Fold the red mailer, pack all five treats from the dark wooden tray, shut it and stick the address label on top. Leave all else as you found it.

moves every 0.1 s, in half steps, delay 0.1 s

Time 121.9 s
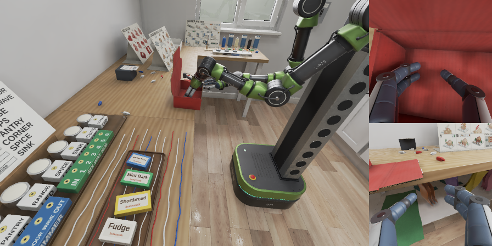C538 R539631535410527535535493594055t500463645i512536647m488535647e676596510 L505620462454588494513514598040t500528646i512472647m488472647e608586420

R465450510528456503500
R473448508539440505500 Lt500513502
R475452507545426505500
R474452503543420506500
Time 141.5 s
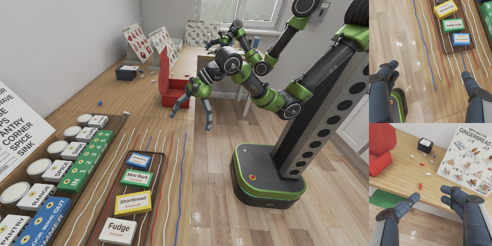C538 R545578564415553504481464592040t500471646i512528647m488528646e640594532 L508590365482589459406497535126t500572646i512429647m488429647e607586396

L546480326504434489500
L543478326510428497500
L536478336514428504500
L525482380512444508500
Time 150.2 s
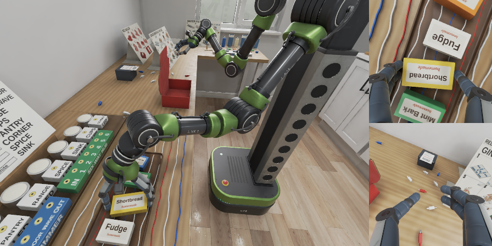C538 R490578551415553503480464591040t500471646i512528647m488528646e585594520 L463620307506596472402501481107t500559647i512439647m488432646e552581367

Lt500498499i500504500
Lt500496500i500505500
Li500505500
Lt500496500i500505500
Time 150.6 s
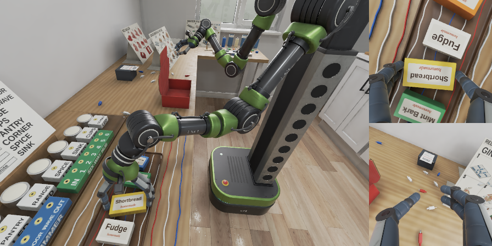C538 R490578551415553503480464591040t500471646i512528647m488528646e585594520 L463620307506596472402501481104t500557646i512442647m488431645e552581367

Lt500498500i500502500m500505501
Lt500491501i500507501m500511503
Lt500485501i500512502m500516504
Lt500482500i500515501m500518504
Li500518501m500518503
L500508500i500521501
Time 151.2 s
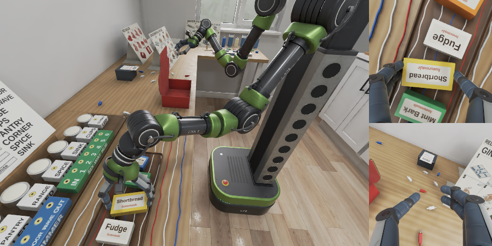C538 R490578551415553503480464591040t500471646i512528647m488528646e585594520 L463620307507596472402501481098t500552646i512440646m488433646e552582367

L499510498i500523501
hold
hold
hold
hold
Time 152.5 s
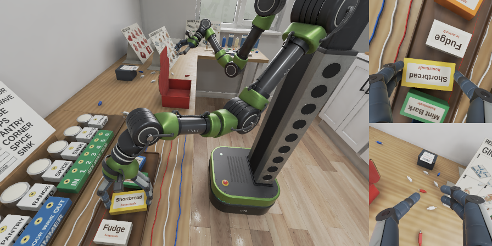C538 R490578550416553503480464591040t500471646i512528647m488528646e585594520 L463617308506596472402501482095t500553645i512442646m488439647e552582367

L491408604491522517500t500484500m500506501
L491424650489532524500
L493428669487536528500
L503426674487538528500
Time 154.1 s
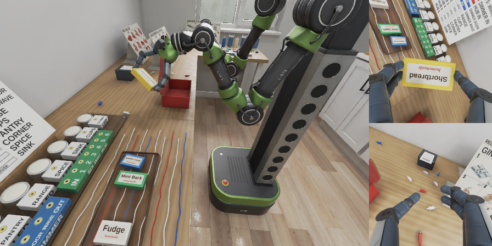C538 R490578551415553503480464591040t500471646i512528647m488528646e585594520 L467558395435572475428454552095t500553645i512442646m488440647e570593394

L537424665493546513500
L547440669493548508500
L556456670492550503500
L570478669490552497500
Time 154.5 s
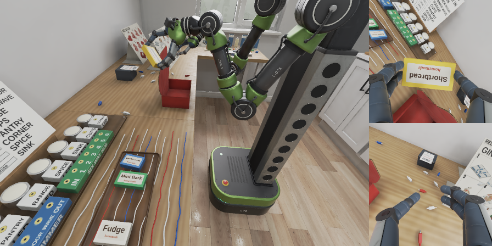C538 R490578551415553503480464591040t500471646i512528647m488528646e585594520 L473546424425566490448452571095t500553645i512442646m488440647e566591403

L582498665488554494500
L593520656484554490500
L600540648482556484500
L603562636478556479500
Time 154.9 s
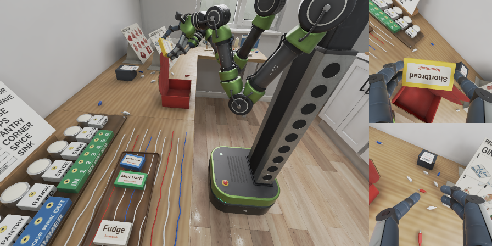C538 R490578551415553503480464591040t500471646i512528647m488528646e585594520 L484546446426568504466459584095t500553645i512442646m488440647e567591408

L604582624474556474500m500504500
L594608609470556468500
L579630593466552463500
L549652571464546457500
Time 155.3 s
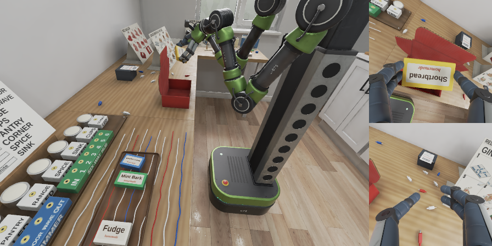C538 R490578551415553503480464591040t500471646i512528647m488528646e585594520 L500561467441580513490477597095t500553645i512442646m488440647e573592412

L517668548464538455500
L485676522466530451500
L465670505471522451500
L468624495481512464500
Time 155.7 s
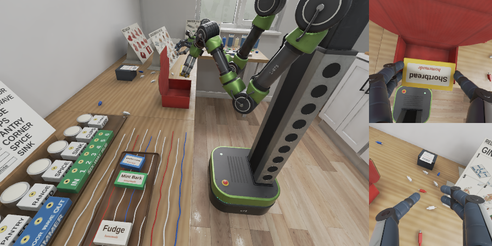C538 R490578551415553503480464591040t500471646i512528647m488528646e585594520 L502584473461592507504494600095t500553645i512442646m488440647e574592412

L481572492490506477500
hold
hold
hold
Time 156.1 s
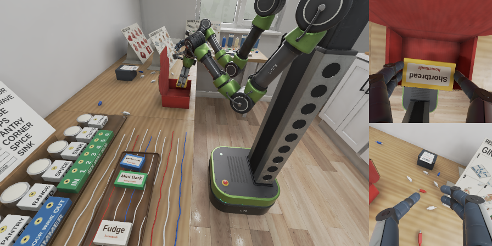C538 R490578551415553503480464591040t500471646i512528647m488528646e585594520 L499597473474596502507500600095t500553645i512442646m488440647e570591412

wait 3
L500498497
hold
hold
L477522500501500507500
L456548502502500512500
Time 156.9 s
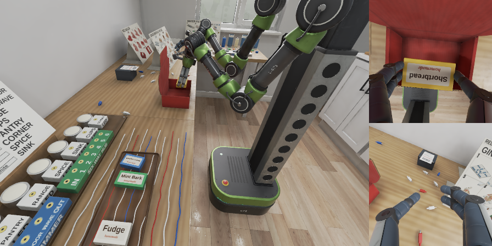C538 R490578551415553503480464591040t500471646i512528647m488528646e585594520 L498597473474596502507500600095t500553645i512442646m488440647e570591412

L441572503500500516500
L440584502501500514500
L454594500500500513500
L472598500502500509500
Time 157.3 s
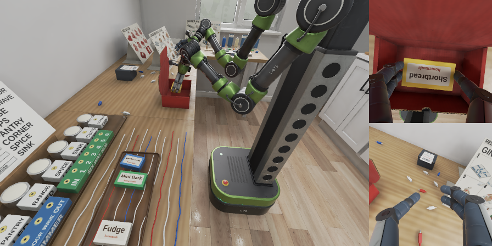C538 R490578551415553503480464591040t500471646i512528647m488528646e585594520 L489609473467594502507500600095t500553645i512442646m488440647e571592410

L487584500
L496562498
hold
L503518498
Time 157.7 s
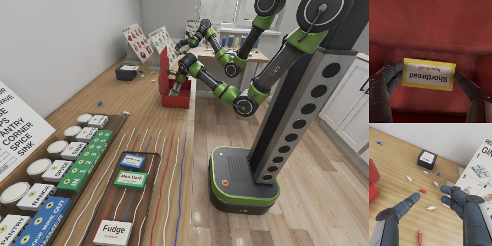C538 R490578551415553503480464591040t500471646i512528647m488528646e585594520 L487620474465593502507500600095t500553645i512442646m488440647e574593408

hold
L503504498t500483500i500522501
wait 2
Lt500492500i500511501m500502500
Lt500501500i500500501m500500501
Lt500502500i500499500m500498500
Lt500503500i500497500m500497500
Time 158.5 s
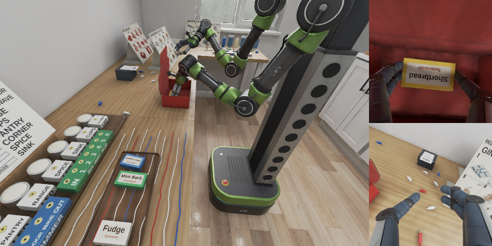C538 R490578551415553503480464591040t500471646i512528647m488528646e585594520 L487621474464593502507500600098t500555645i512440647m488439647e574593408

Lt500503500i500497500m500496500
Lt500511500i500492500m500491500
Lt500511500i500494500m500488499
Li500498500m500488499
Lm500492499
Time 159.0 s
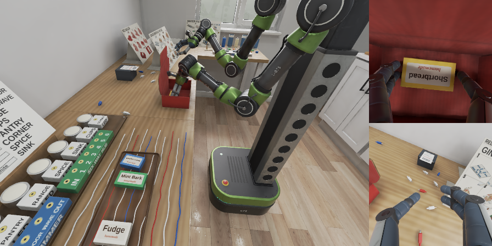C538 R490578551415553503480464591040t500471646i512528647m488528646e585594520 L487621473464593502507500600119t500566645i512433646m488427646e574593408

Lm500498500
Lm500503500
Lm500504501
L502496499
L502492499m500502500
L509470498499500498500
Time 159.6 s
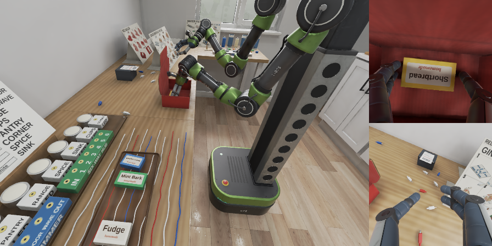C538 R490578551415553503480464591040t500471646i512528647m488528646e585594520 L487621473464593503507500600119t500567645i512434646m488427646e574593408

L523434497499500496500m500502500
L545402495500500490500m500503500
L568386492500500484500m500505500
L558398464499492486500
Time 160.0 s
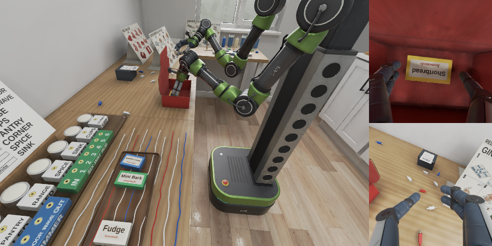C538 R490578551415553503480464591040t500471646i512528647m488528646e585594520 L489614473466594502507500600118t500567645i512434646m488430647e574593409

L521424414499478493500
L483450363501462502500
L461468329501452507500
L460474315502448512500
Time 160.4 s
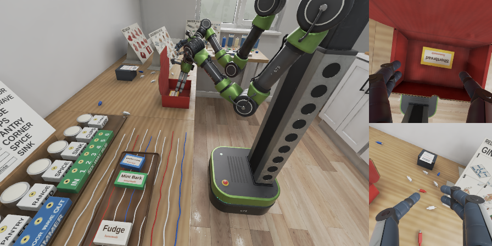C538 R490578551415553503480464591040t500471646i512528647m488528646e585594520 L495601464470595500499500600116t500567645i512434646m488434647e574593407

L466476310500446513500
L477474307501444514500
L488476305500442516500
L495478304501438514500
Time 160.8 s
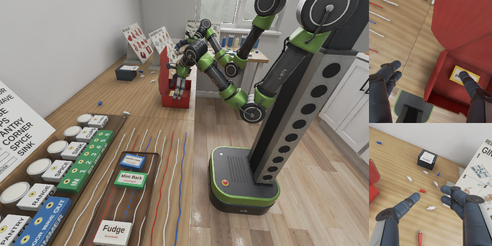C538 R490578551415553503480464591040t500471646i512528647m488528646e585594520 L488596432465593492469497595116t500567645i512434646m488434646e581596397

L497484303503434513500
L484494306506430511500
L459508313507430505500
L435514319508432501500
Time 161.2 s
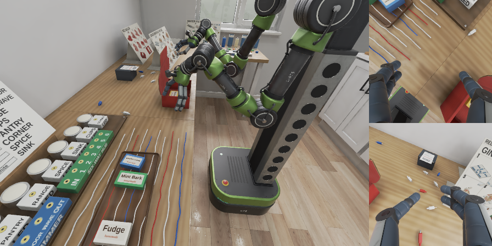C538 R490578551415553503480464591040t500471646i512528647m488528646e585594520 L487594407464592483443492582116t500567645i512434646m488434646e586597393

L421516320508438497500
L421512317508442494500
L430506313507446492500
L445500309505446491500
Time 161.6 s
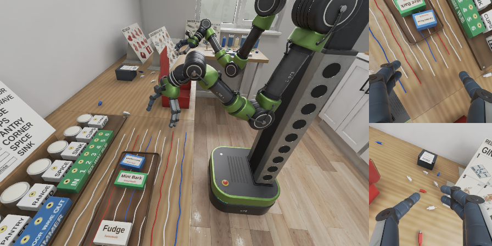C538 R490578551415553503480464591040t500471646i512528647m488528646e585594520 L476597376473593476417490555116t500567645i512434646m488434646e575595388

L457498304503446490500
L461502303503446488500
L457512304505446483500
L462514336505454483500
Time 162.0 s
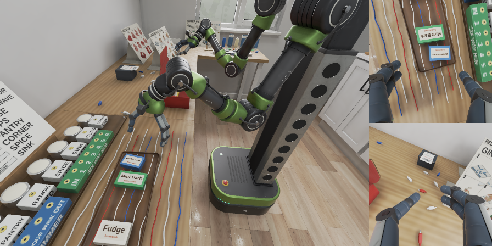C538 R490578551415553503480464591040t500471646i512528647m488528646e585594520 L470597351484595474406493533116t500567645i512434646m488434646e565591381

L474510390503468488500
L486504444
hold
L501498494498498501500
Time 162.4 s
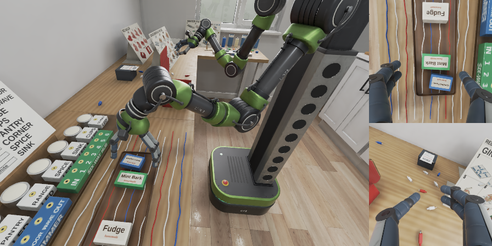C538 R490578550415553503480464591040t500471646i512528647m488528646e585594520 L465599330497597474401500513116t500567645i512434646m488434646e555585373

hold
hold
L485532494500498500500t500497501i500502501m500502501
L470566488t500492502i500506502m500506502
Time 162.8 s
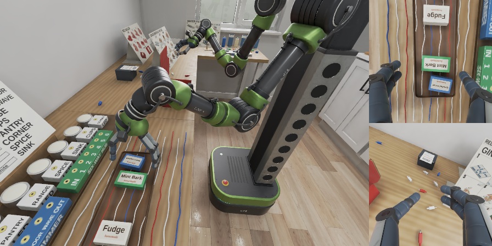C538 R490578550415553503480464591040t500471646i512528647m488528646e586594520 L465599329497596474401500512116t500567645i512434646m488434646e555585373

L466598486t500497501i500502501m500502501
L472608487500498500500t500492501i500506501m500506501
L484594492t500487501i500510501m500510501
L493572495t500484501i500513501m500512501
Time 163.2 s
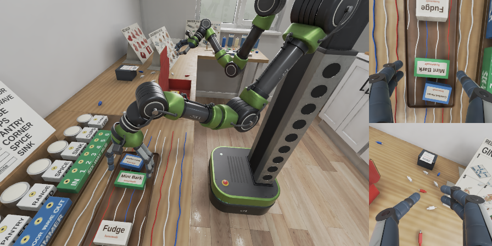C538 R490578550415553503480464591040t500471646i512528647m488528646e585594520 L461610327498596474401501511107t500562647i512438648m488438648e554585373

L499542498t500503499i500498499m500498499
Lt500511498i500493498m500493498
Lt500514498i500490498m500493498
Lt500508499i500495499m500496499
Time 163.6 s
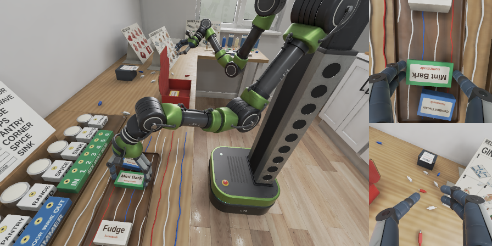C538 R490578551415553503480464591040t500471646i512528647m488528646e586594520 L460619327498596474401500511098t500557647i512442648m488441648e556585373

Lt500502499
Lt500501499
Lt500498499i500504500m500504500
Lt500495500m500505500
Lt500494500i500505500m500505500
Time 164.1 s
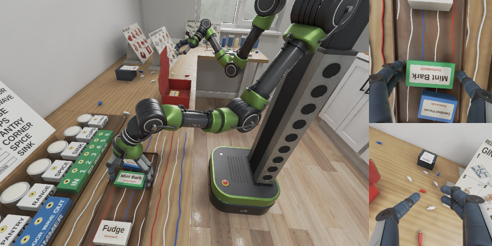C538 R490578550415553503480464591040t500471646i512528647m488528646e585594520 L460620327497596474401500511107t500563645i512438647m488438647e556586373

Lt500494500i500505500m500505500
Lt500494500i500505500m500505500
Lt500494500i500505500m500505500
Lt500494500i500505500m500505500
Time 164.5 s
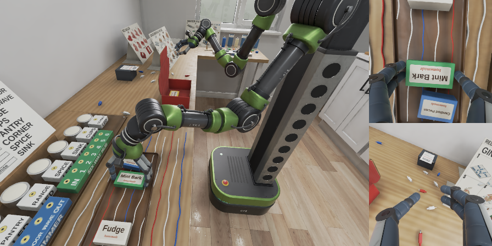C538 R490578550415553503480464591040t500471646i512528647m488528646e585594520 L459620327497596474401500511094t500556645i512444647m488444646e556586373

Lt500496500i500502500m500503500
Lt500490501i500507501m500508501
Lt500483500i500512501m500513501
Lt500481500i500514501m500515501
L503500500t500480499i500515500m500516500
L501502502i500516500
L501504502
L501506502
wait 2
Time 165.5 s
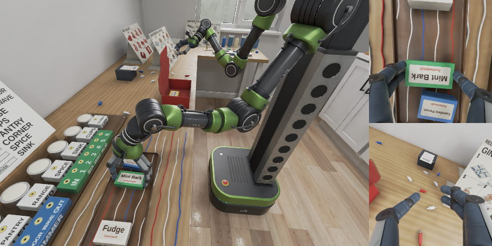C538 R490578551415553503480464591040t500471646i512528647m488528646e585594520 L459620327497596473401500511089t500552645i512446646m488446646e556586373

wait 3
L503502500
L503492500
L503476500
L503440500
L498408507499502498500
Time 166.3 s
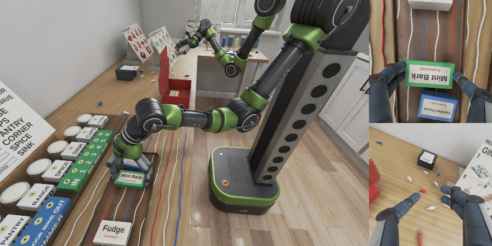C538 R490578550415553503480464591040t500471646i512528647m488528646e585594520 L459619327498596474401501511089t500552645i512446646m488446646e556586373

L479410545505520483500
L463436588509540467500
L475456632505554468500
L502462660499556480500
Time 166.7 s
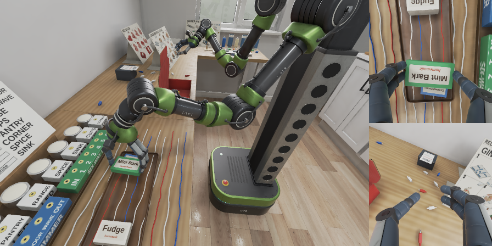C538 R490578550415553503480464591040t500471646i512528647m488528646e586594520 L456607337505597476404511526089t500552645i512446646m488446646e546580373

L536462673493554498500
L559460678490550510500
L575460675490546516500
L584462673492544519500
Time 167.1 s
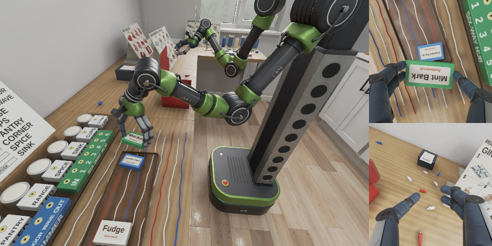C538 R490578551415553503480464591040t500471646i512528647m488528646e586594520 L460602360498596472413513548089t500552645i512446646m488446646e550584381

L589462670494544518500
L593462666496544518500
L597462663496546518500
L600462661498548517500
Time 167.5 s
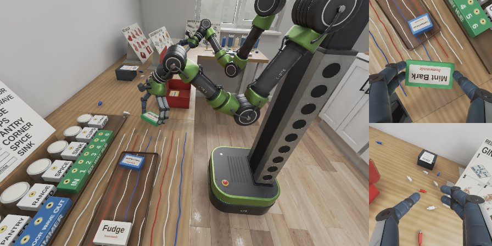C538 R490578551415553503480464591040t500471646i512528647m488528646e585594520 L472596386482594470426507567089t500552645i512446646m488446646e564591391

L600466661498550514500
L597470663502552512500
L589478667503556508500
L579486670505558503500
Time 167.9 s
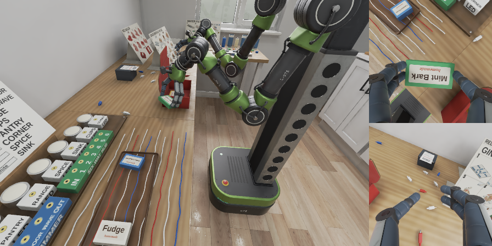C538 R490578551415553503480464591040t500471646i512528647m488528646e585594520 L486591411468591476445503584089t500552645i512446646m488446646e577595396

L562498675506560498500
L549510681507558492500
L534522685506558488500
L524528685505556483500
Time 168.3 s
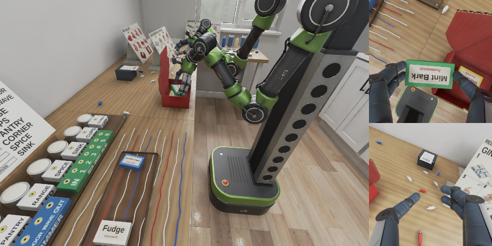C538 R490578551415553503480464591040t500471646i512528647m488528646e585594520 L495591438463592488473502596089t500552645i512446646m488446646e580596400

L519532684505554481500
L517530676504550479500
L513522632505536483500
hold
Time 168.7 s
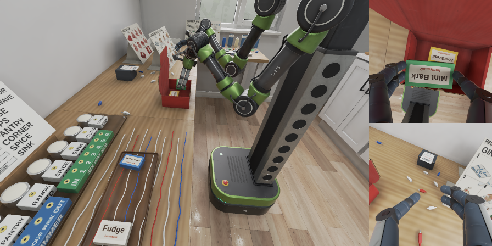C538 R490578551415553503480464591040t500471646i512528647m488528646e585594520 L498596468471596499503502600089t500552645i512446646m488446646e572592411

hold
hold
hold
hold
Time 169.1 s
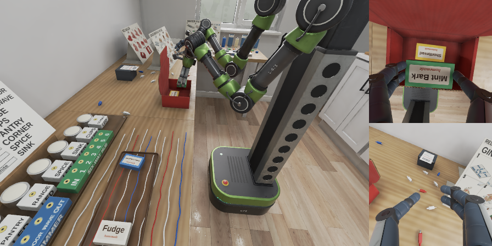C538 R490578551415553503480464591040t500471646i512528647m488528646e585594520 L499597472473596501507501600089t500552645i512446646m488446646e570591412

L504528499
L509556498
L513582497
L513590497
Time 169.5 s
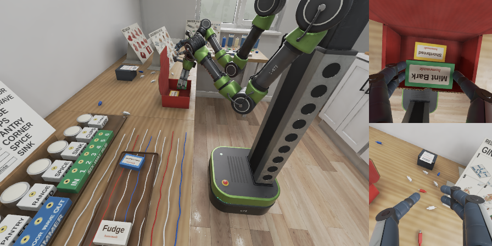C538 R490578551415553503480464591040t500471646i512528647m488528646e585594520 L499603473474596501507500600089t500552645i512446646m488446646e573593410

L510594497
L506592498
L503576498
L503556498501502502500
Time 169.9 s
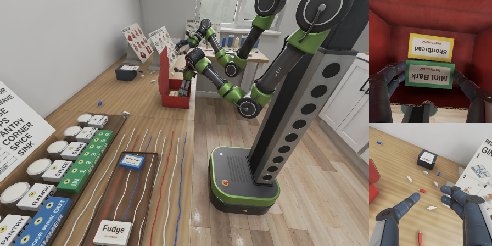C538 R490578551415553503480464591040t500471646i512528647m488528646e585594520 L500616473474596501507500600089t500552645i512445646m488446646e578594407

L503534498
hold
L503506498500500500500
hold
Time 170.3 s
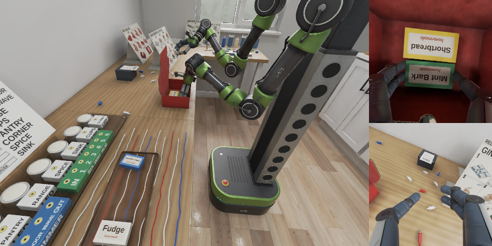C538 R490578551415553503480464591040t500471646i512528647m488528646e585594520 L500621473473596502508500600089t500552645i512446646m488446646e580595405

hold
Lt500491501i500508501m500508501
L502506496t500500501i500500501m500501500
Lt500502500i500499500m500499500
Lt500502500i500497500m500497500
Lt500503500i500496500m500496501
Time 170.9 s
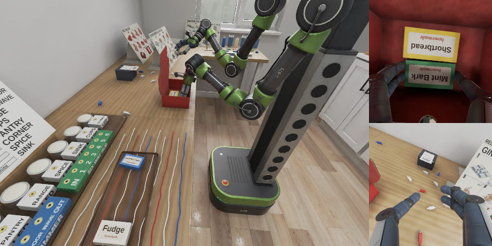C538 R490578551415553503480464591040t500471646i512528647m488528646e585594520 L500621473473596502507500600092t500554645i512444647m488445646e580595405

Lt500509500i500492500m500491501
Lt500509500i500494500m500489500
Lt500506500i500497500m500489500
Lm500491499
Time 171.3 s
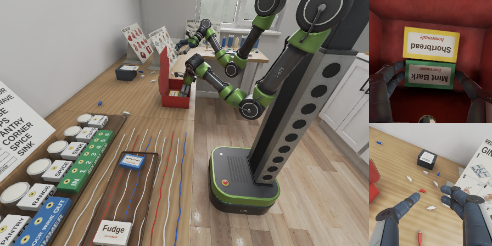C538 R490578551415553503480464591040t500471646i512528647m488528646e585594520 L500621473473596501507501600105t500561645i512438647m488440647e580595406

Li500501500
hold
L502500499m500499500
L502498499m500501500
L502494499
L500472497m500502501
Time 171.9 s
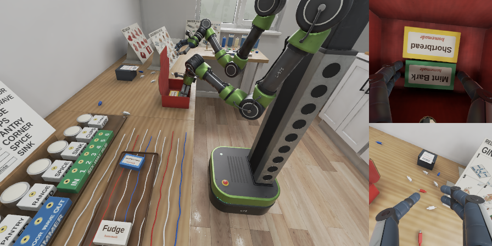C538 R490578551415553503480464591040t500471646i512528647m488528646e585594520 L500621473473596501507501600111t500563645i512438647m488432646e580595405

L499436498m500503501
L494402499m500505501
L490384500m500504500
L485390468502492503500
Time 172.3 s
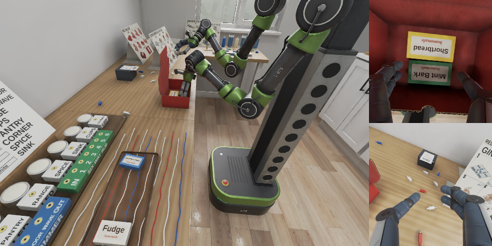C538 R490578551415553503480464591040t500471646i512528647m488528646e585594520 L500612473473596502507500600109t500563645i512438647m488436647e576594408

L481414415507480512500
L480438362513468520500
L483452327516460526500
L488454315516454526500
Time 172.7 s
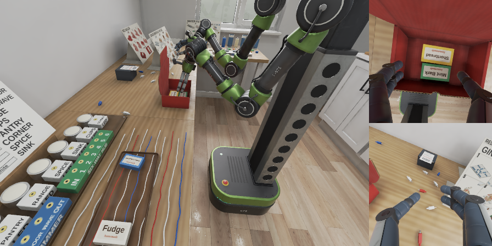C538 R490578551415553503480464591040t500471646i512528647m488528646e585594520 L497600464469595503500497600108t500563645i512438647m488438647e576594406

L494454313514452527500
L496456312510450525500
L495460310507450522500
L488468311506448518500
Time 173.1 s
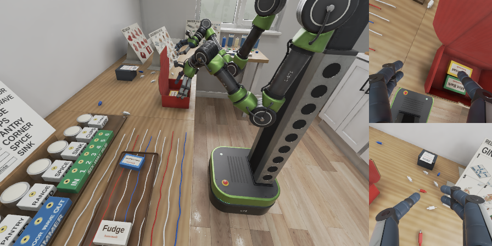C538 R490578551415553503480464591040t500471646i512528647m488528646e585594520 L495592432454589501474486596108t500563645i512438647m488438647e592597394

L476480309506448513500
L463496312505450509500
L450512315504452502500
L437524318506456498500
